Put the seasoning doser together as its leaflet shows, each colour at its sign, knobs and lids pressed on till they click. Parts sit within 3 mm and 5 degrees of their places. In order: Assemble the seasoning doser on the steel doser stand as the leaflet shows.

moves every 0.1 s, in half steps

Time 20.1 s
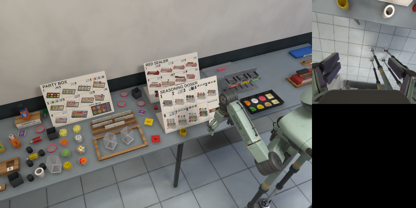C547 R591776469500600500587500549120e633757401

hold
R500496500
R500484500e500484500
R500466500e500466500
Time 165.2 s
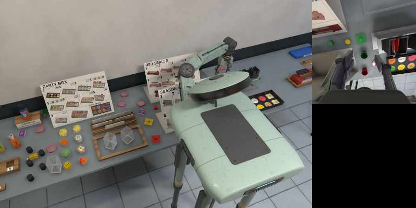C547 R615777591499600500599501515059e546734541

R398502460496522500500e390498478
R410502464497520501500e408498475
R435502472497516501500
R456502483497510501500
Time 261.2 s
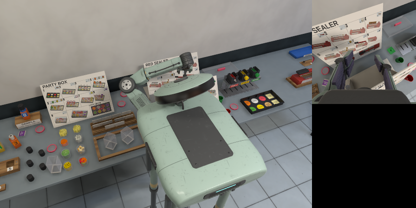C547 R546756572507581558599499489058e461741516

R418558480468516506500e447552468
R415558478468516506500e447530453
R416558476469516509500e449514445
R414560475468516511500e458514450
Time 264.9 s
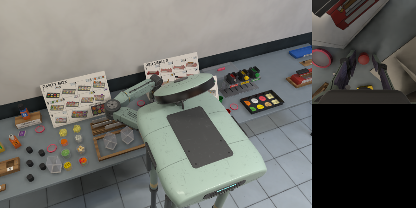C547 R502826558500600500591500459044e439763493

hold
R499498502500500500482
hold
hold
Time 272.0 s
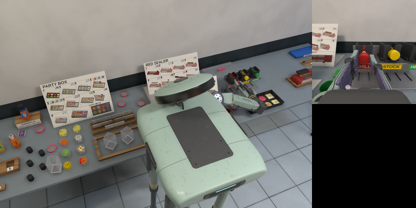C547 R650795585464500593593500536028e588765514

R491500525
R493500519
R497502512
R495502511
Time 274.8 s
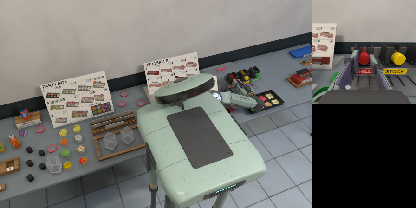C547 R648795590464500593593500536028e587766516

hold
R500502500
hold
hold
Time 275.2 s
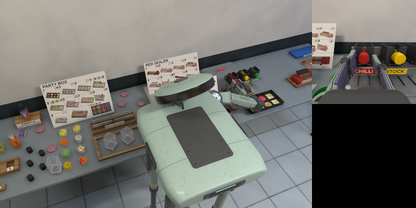C547 R648796590464500593593500536042e587766516

hold
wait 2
R505500484
R510498469500500500528e512492488
R512494461498500499500
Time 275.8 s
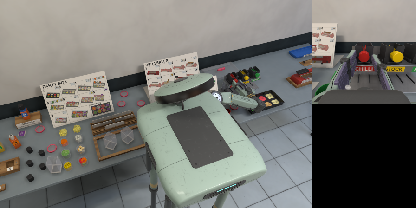C547 R649796587464500593593500536042e587765515

R506488464497500498500
R483478463492504498500
R459466463486506496500
R445462471483506494500e433422548
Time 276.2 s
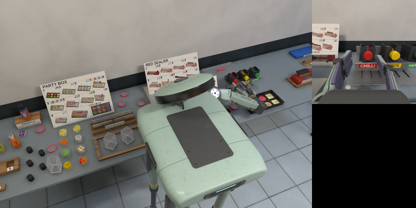C547 R646791579467506594594500533070e582756519

R446468476483506494500
R457478485488504497500
R472488492492502498500
R488494497
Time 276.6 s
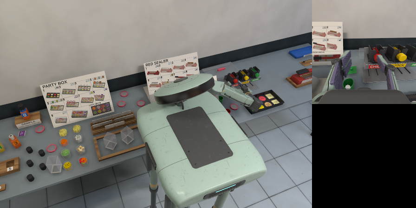C547 R637786575471516595596500529070e571745526

hold
R500500500
hold
hold
hold
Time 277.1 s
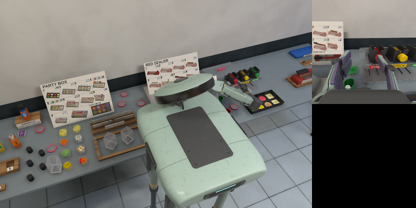C547 R637786575471516594596500529070e570745526

B498501500
B492506500
B483514500
B474522500
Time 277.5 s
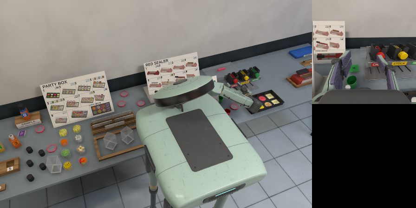C547 R635786569471516594596500530070e569745522

B466528500
B461533500
B456537500
B453539500
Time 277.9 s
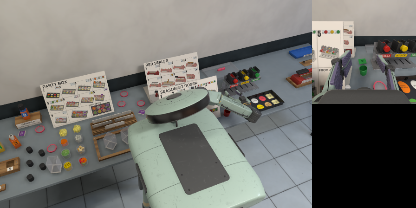C547 R627786548471516594596500529070e562745502

B452540501
B453539501
B455537500
B459534500
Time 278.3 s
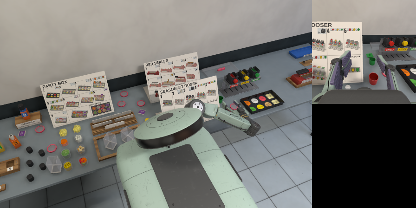C547 R619786523471516594596500530070e553745478

B463531500
B471524500
B478518500
B487511500
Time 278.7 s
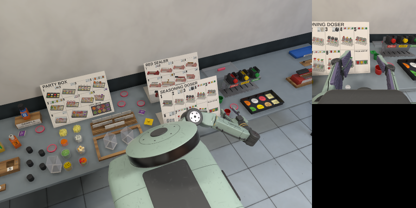C547 R614786509471516594596500530070e547745461

hold
hold
hold
hold
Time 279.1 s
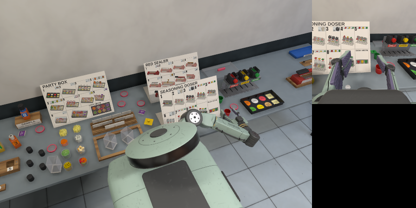C547 R614786509471516594596500530070e547745460

hold
hold
R479502496494504499500
R452502489488508497500
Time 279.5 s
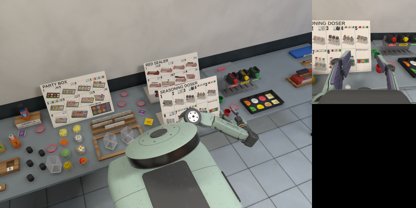C547 R611786508473519594596500528070e545745461

R421500484482514496500e405456540
R402500480477516495500e379448540
R392502478473516495500e366452535
R390502477470514495500e361462527
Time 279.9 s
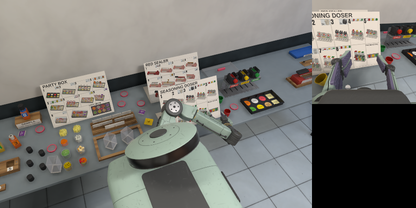C547 R591787503485536592599500516070e522735468

R387502477469512497500e358468516
R388502476469508497500e360476505
R389504474469504497500
R390502472469502497500e360524503
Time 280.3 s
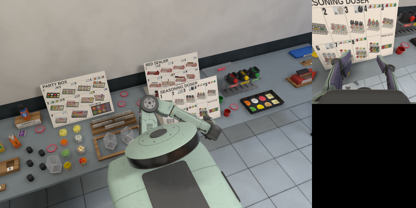C547 R567787497492556583600500510070e491730470

R390502472468502499500e362538495
R389502474468502499500e363532479
R389502474468500499500e367526465
R387502473468498499500e368514447
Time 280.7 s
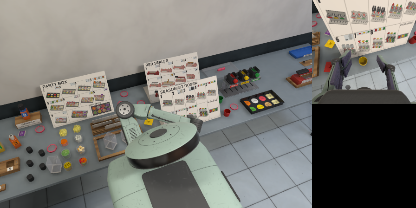C547 R544787490495573568600499508070e462737465

R390502472468498499500e377514436
R390502469468498499500e382530432
R390502469468498499500e393542429
R389502471467498501500e399544424
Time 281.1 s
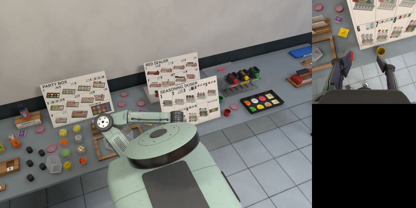C547 R522787483496587550600500509070e437743450

R390500472468498499500e411540417
R387500470471496498500e416530404
R390502469472496499500e424510392
R390502469475498499500e438504387
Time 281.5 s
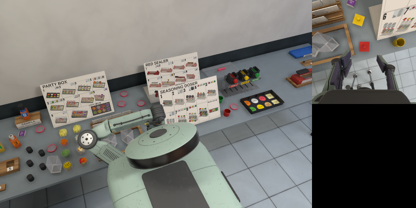C547 R498788477497595530599500511070e419749430

R389500471477498500500e448508390
R390500472479498499500e461498389
R393502472481498500500e470502397
R390502469481500500500e478496395
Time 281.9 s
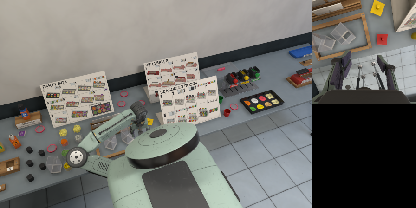C547 R476788470499599517599500511070e410751406

R390502469484500499500e486494397
R391500470486498501500e494482400
R391500470488498500500e500486408
R391500470490500501500e508480415
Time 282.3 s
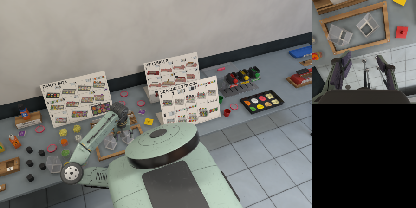C547 R452788463500600507599499512070e409749385

R392502473492500502500e511478422
R390502472492500502500e508494437
R390500472494500501500e512488442
R390502472494500501500e515480448
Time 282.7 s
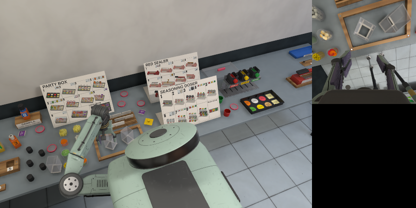C547 R429788457501600502599499511070e411746370

R393502472e512490458
R390502472e507508466
R390502472e503516472
R392502473499500502500e503508483
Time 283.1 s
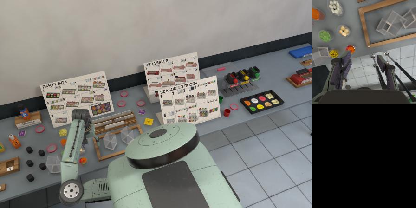C547 R406789450501600501599499511070e413747362

R390502472e509484485
R394504474e508480491
R392504473e501496498
R389506474e496508507
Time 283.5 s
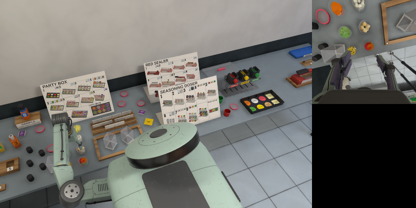C547 R383789443501600501599499511070e414745360

R389508474499500502500e493510515
R395508475e492510521
R400510476e490512524
R414514480e490510527
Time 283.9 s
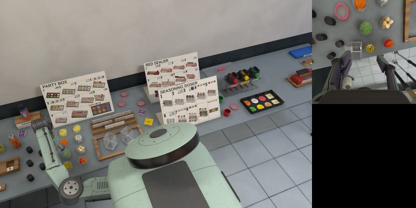C547 R362791437501600500599499511070e412748364

R437516487
R464516494
R486510500
hold
